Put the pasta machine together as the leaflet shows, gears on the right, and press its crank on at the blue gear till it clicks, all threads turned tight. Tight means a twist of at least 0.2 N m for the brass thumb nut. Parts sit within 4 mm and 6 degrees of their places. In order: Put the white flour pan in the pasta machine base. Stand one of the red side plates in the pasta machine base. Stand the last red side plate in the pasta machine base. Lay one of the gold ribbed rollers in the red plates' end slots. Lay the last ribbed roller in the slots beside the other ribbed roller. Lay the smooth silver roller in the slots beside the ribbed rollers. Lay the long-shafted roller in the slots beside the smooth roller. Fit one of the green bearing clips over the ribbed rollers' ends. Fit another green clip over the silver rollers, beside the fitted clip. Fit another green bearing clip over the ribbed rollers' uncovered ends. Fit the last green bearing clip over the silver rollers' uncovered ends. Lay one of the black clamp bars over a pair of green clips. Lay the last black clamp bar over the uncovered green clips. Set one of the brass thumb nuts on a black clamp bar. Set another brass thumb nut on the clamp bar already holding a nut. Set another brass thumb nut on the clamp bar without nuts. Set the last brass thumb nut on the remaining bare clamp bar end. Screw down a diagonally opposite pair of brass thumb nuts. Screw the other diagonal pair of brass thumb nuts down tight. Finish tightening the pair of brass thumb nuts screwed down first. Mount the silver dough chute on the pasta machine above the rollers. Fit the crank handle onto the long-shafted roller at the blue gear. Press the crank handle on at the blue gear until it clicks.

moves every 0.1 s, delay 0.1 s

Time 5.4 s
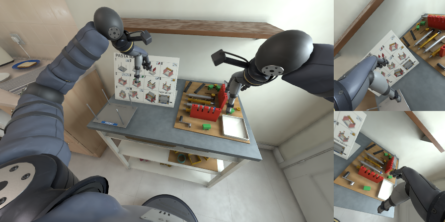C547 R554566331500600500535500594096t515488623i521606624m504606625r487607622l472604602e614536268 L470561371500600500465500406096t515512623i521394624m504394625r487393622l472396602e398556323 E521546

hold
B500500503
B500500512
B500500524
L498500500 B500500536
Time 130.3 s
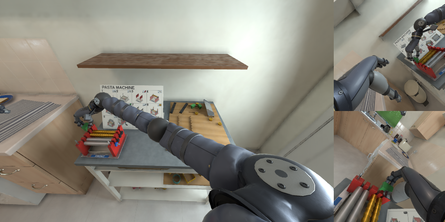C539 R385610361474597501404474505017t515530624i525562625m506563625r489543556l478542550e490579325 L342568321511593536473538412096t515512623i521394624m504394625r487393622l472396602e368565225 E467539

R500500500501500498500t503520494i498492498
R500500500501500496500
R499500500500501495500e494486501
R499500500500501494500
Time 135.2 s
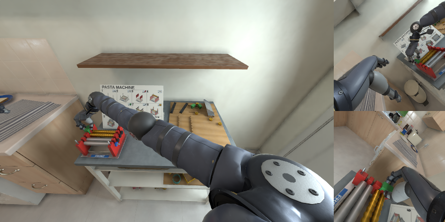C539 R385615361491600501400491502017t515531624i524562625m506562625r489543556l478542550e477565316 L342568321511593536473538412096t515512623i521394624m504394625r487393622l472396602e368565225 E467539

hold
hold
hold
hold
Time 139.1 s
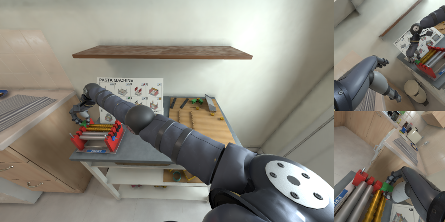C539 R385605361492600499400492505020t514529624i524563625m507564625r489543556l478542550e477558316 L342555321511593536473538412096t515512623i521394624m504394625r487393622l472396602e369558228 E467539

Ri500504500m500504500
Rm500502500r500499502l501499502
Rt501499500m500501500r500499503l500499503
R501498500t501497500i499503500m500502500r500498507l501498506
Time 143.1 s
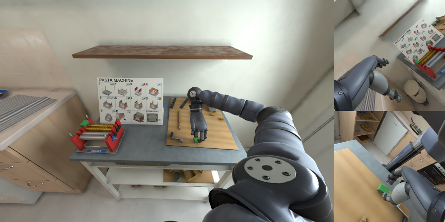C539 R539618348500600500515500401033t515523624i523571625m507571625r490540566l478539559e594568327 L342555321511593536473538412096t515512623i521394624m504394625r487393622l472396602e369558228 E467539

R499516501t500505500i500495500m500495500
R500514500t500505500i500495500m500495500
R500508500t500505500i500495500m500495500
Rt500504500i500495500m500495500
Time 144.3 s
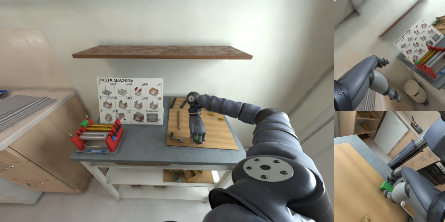C539 R539624348500600500515500401017t515531624i524563625m506563625r490540562l479540556e593570327 L342555321511593536473538412096t515512623i521394624m504394625r487393622l472396602e369558228 E467539

R499487500r500500497l500500498
R491484500501504501500
R481484500503508502500r500501497l500501498
R468484501505512503500
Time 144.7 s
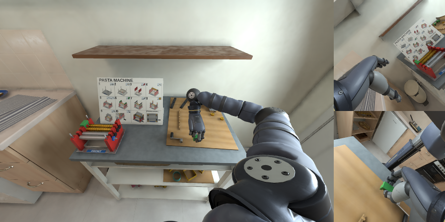C539 R535618348499600502510502400017t515531624i523563625m506563625r490541558l479541553e592569328 L342555321511593536473538412096t515512623i521394624m504394625r487393622l472396602e368558228 E467539

R456483501506517503500
R446482502507520503500r500501499l500501499
R439482502506521502500e470506518
R436483503505521502500
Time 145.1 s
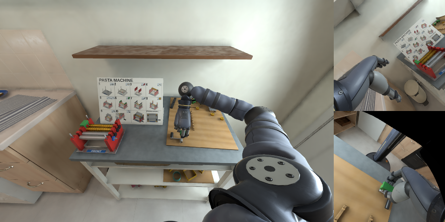C539 R516611349497599511485511402017t515531624i523563625m506563625r490542557l478542551e586571332 L342555321511593536473538412096t515512623i521394624m504394625r487393622l472396602e368558228 E467539

R435484504504521501500r500501499
R435485504502521501500
R435486503501520501500
R435487503501520502500
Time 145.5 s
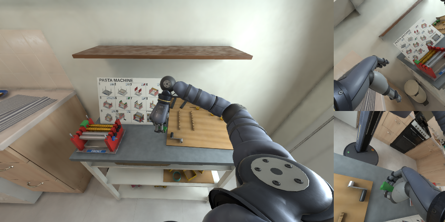C539 R488604351501599516456514412017t515531624i523563625m506563625r490543556l478542551e568574340 L342556321511593536473538412096t515512623i521394624m504394625r487393622l472396602e369558228 E467539

R435487503501520502500
R435487503501520502500
R435488503501521502500e452491505
R435488503500521503500
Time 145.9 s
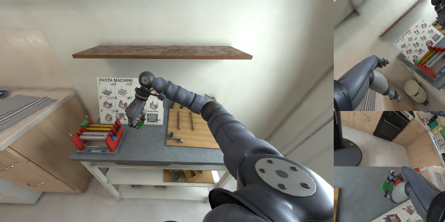C539 R460598352504599515431514429017t515531624i523563625m506563625r490543556l478542551e546574345 L342556321511593536473538412096t515512623i521394624m504394625r487393622l472396602e369558228 E467539

R435488502499520503500
R435490501499520503500
R434492500499521503500
R434495498498521503500
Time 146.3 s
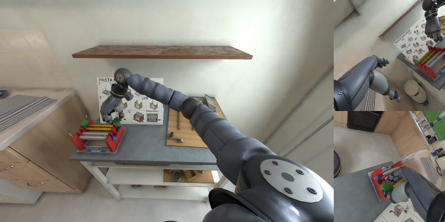C539 R428593353505599510410509457017t515531624i523563625m506563625r490543556l478542551e518568343 L342555321511593536473538412096t515512623i521394624m504394625r487393622l472396602e369558228 E467539

R434499497498521504500
R436505494497521504500
R440510492496521503500e454490475
R447512491497518503500e459488475
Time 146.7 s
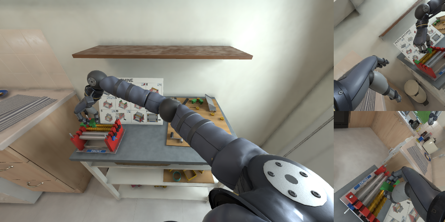C539 R400594350503600503401503486017t515531624i523563625m506563625r490543556l478542551e496563333 L342556321511593536473538412096t515512623i521394624m504394625r487393622l472396602e369558228 E467539

R457511492498515502500e467486476
R470510495499511502500t500518495e478488482
R481506498500507502500e485489488
R491503500500504501500
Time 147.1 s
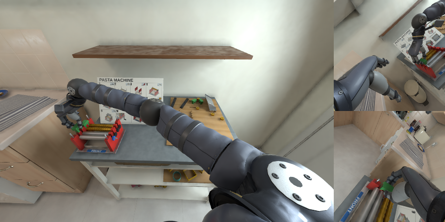C539 R386598347501600499400501502017t515531624i523562625m506563625r490543556l478542551e486559326 L342555321511593536473538412096t515512623i521394624m504394625r487393622l472396602e369558229 E467539

hold
Rt502519494
hold
hold
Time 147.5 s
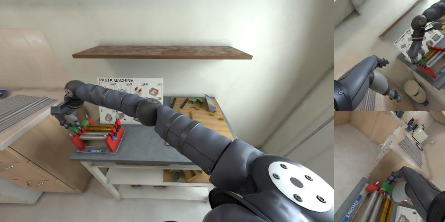C539 R385598347500600499400501505017t514531624i523562625m506563625r490543556l478542551e484557324 L342556321511593536473538412096t515512623i521394624m504394625r487393622l472396602e369558228 E467539

hold
R500501500500501501500
R500502500
R500503500500502501500e503497504
R499503499500503501500
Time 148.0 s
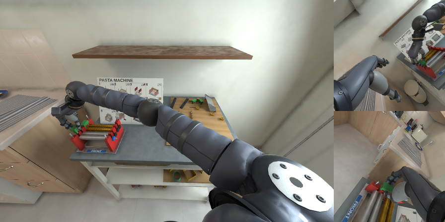C539 R384599347499600499400499507017t514531624i523562625m506563625r490543556l478542551e485557325 L342555321511593536473538412096t515512623i521394624m504394625r487393622l472396602e369557228 E467539

R500507500500502501500
R500512500e502500502
R500513500e501502500
R500509500e500502500
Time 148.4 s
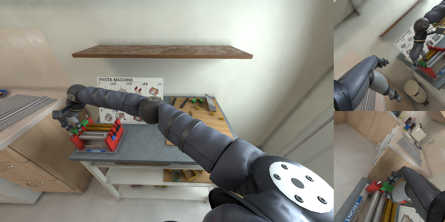C539 R384602347498600500400499508017t514531624i523562625m506563625r490543556l478542551e486557326 L342555321511593536473538412096t515512623i521394624m504394625r487393622l472396602e369557229 E467539

R501508499e501503501
R501506500t503519494e501503501
Re500502500
hold
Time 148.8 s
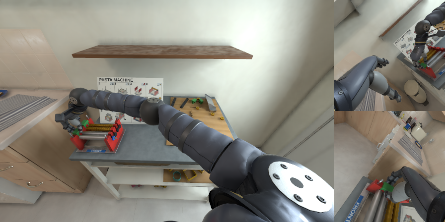C539 R384605346498600499400498508017t514531624i523562625m506563625r490543556l478542551e486558326 L342555321511593536473538412096t515512623i521394624m504394625r487393622l472396602e369557229 E467539

hold
hold
hold
R500501500499500500500t502510497i499495498m500496498 L506502497
Rt500499500i500499500m500499500 L513504493500501499500
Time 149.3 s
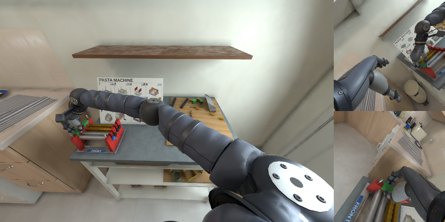C539 R384605347498600499400498508017t514531624i523562625m506563625r490543556l478542551e486558326 L342555320511593536473538412096t515512623i521394624m504394625r487393622l472396602e369558228 E467539

R500501500t500498500i500501500m500501500 L521507487
R500500500t500498500i500503500m500503500 L528510482
R501494500501500500500t500497500i500504500m500504500 L537513476
R502487500t500497500i500504500m500504500 L542514473
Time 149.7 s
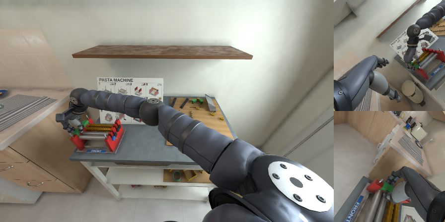C539 R384605346499600499400499508022t514528624i523565625m506565625r490543556l478542551e486558326 L352559314512593536472538412096t515512623i521394624m504394625r487393622l472396602e367565219 E467539

R508483500499500500500t500497500i500503500m500502500r500498502l500499501 L541512475
R516482501497500500500r500498506l501498505 L535510479500500500500e500504466
R528480504496501501500r500500505l500499503 L525508485
R540479505495501502500t501500500m500501500r500500503l501499505 L517506491
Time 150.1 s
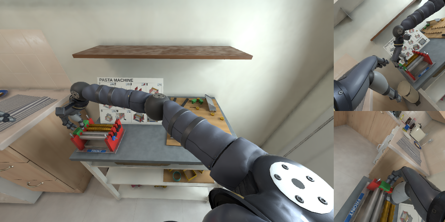C539 R389598347498600497400498509029t514525624i523568625m506568625r490541560l478540554e490556330 L369564304511593536472538412096t515512623i521394624m504394625r487393622l472396602e367570202 E467539

R551479504496502502500r500500502l500499504 L509502496
R557480502497504502500r500500502 L503500499
R560480500499505502500r500500502e565492523
R561481499500506502500r500500502l501500501e565490517
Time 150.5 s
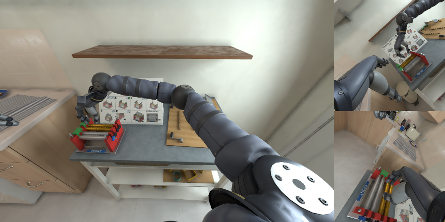C539 R411589348494600493401495513029t515525624i523569625m506569625r490541563l478539558e513554343 L372565302512593536472538412096t515512623i521394624m504394625r487393622l472396602e367571197 E467539

R560482497502508501500r500500502e561489510
R557483496503510500500e556488504
R549486496503509499500r500499501
R539487497503508499500r500499501
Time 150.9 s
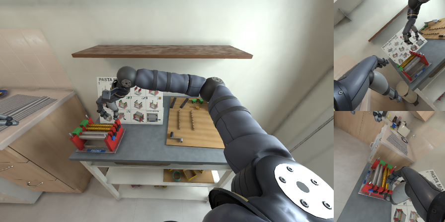C539 R436580347491600498404492526029t515525624i523569625m506569625r490541565l479539559e540548348 L371564302512593536472538412096t515512623i521394624m504394625r487393622l472396602e366570198 E467539

R528491498502506499500
R519494498501504498500
R509497499501502499500
R503499500
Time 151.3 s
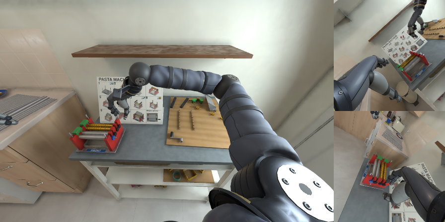C539 R447577346492600502406492533029t515525624i523569625m506569625r490540566l479539559e552546347 L371564302512593536472538412096t515512623i521394624m504394625r487393622l472396602e366570198 E467539

hold
hold
hold
B501500494
B504500483
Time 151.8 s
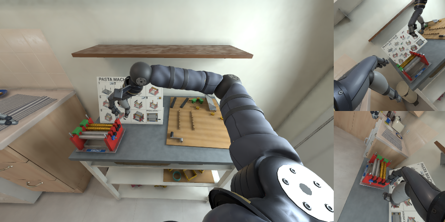C539 R447577346492600502406492533029t515525624i523569625m506569625r490540566l479539559e553546347 L371564302512593536472538412096t515512623i521394624m504394625r487393622l472396602e367570198 E467539

B507500470
R501501503 L501500503 B509500458
R501501503499501500500 B510499448
R502500501 L502500502 B512499440
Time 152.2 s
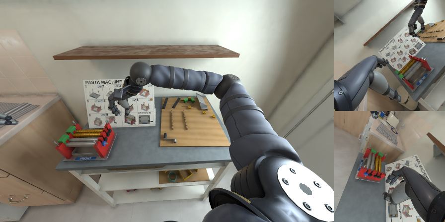C539 R448577346492600502406492534029t515525624i523569625m506569625r490540566l479539559e553546347 L372564302512593536472538412096t515512623i521394624m504394625r487393622l472396602e367570198 E467539

R502500500500500500500 B514499434
R501500500 B515499429
B516499425
B516499424
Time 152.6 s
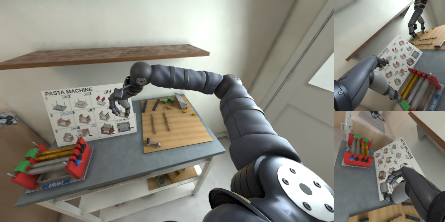C539 R448577346493600502406492534029t515525624i523569625m506569625r490540566l479539559e553546347 L372564303512593536472538412096t515512623i521394624m504394625r487393622l472396602e367570198 E467539

B515499425
B515499428
L501499499 B514499433
B512499440
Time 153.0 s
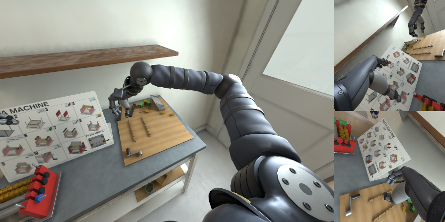C539 R448577346492600502406492534029t515525624i523569625m506569625r490540566l479539559e550546347 L372564303512593536472538412096t515512623i521394624m504394625r487393622l472396602e368570194 E467539

B510499448
B509499459
L500499498 B507499470
R499500499 L499500498 B504500482
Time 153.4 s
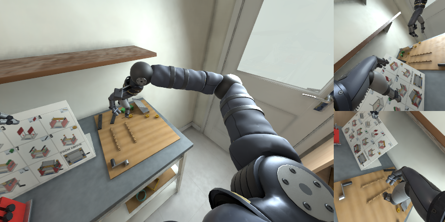C539 R448577346492600502406492534029t515525624i523569625m506569625r490540566l479539559e552546347 L372564303512593536472538412096t515512623i521394624m504394625r487393622l472396602e367570196 E467539

R498500498 L498500497 B501500494
B499500506
B499500516
B499500526
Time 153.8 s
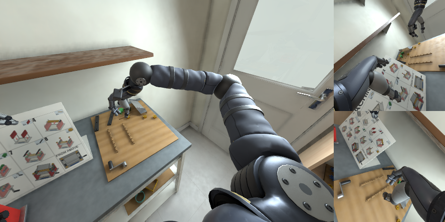C539 R447577346492600502406492534029t515525624i523569625m506569625r490540566l479539559e552546347 L371564302512593536472538412096t515512623i521394624m504394625r487393622l472396602e366570198 E467539

R499500500 B498500536
R498500500 L499501499500499500500 B498500545
B498500553
L499499498 B498499561
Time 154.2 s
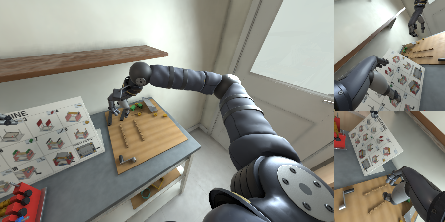C539 R447577346492600502406492534029t515525624i523569625m506569625r490540566l479539559e555546346 L371564302511593536473538411096t515512623i521394624m504394625r487393622l472396602e366570200 E467539

R500499499 B497499567
B497499571
R500500499500499500500 L500500499 B497499575
B497499578
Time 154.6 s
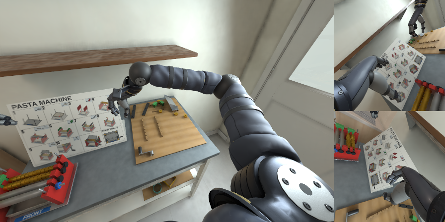C539 R447577346493600502406492534029t515525624i523569625m506569625r490540566l479539559e556546345 L371564302511593536473538411096t515512623i521394624m504394625r487393622l472396602e366570201 E467539

B497499580
R500499499 B498499580
B498499579
B497499576
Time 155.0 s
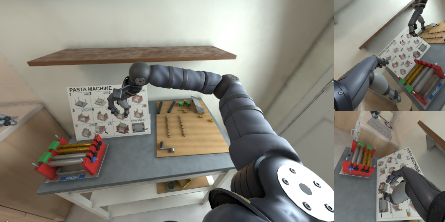C539 R447577346493600502406492533029t515525624i523569625m506569625r490540566l479539559e556546345 L371564302511593536473538411096t515512623i521394624m504394625r487393622l472396602e366570201 E467539

B497499572
B498499567
B498499562
L501500501 B498499555
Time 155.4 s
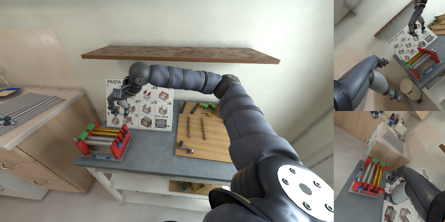C539 R447577346493600502406492533029t515525624i523569625m506569625r490540566l479539559e555546346 L371564302511593536473538411096t515512623i521394624m504394625r487393622l472396602e366570201 E467539

R501500501 B499499547
B499499538
B499499530
L501499501 B500499520
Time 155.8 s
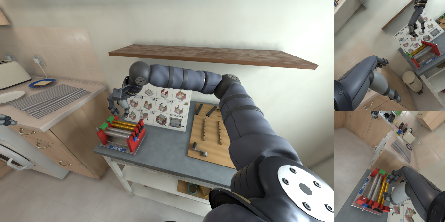C539 R447577346493600502406492533029t515525624i523569625m506569625r490540566l479539559e552546347 L371564302512593536473538411096t515512623i521394624m504394625r487393622l472396602e367570197 E467539

R502500501500501500500 B500499509
L501500502
hold
hold
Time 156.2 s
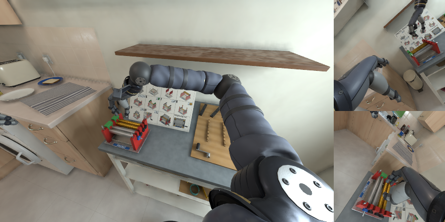C539 R447577346493600502406493534029t515525624i523569625m506569625r490540566l479539559e552546347 L371564302511593536473538411096t515512623i521394624m504394625r487393622l472396602e367570197 E467539

L500500500
hold
hold
hold
R507501501500501498500t500498500i500502500m500502500 L501502506501502500500 B500500500
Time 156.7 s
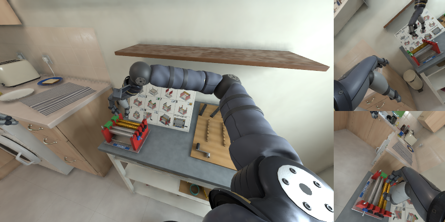C539 R447577346493600502406493534029t515525624i523569625m506569625r490540566l479539559e553546347 L371564302511593536473538411096t515512623i521394624m504394625r487393622l472396602e367570198 E467539

R516502503501502495500 L502506514502504499500
R526504505502504491500 L503511524503506498500
R536505507502505488500 L503514533504508498500
R546507510502506484500 L504518543505510498500
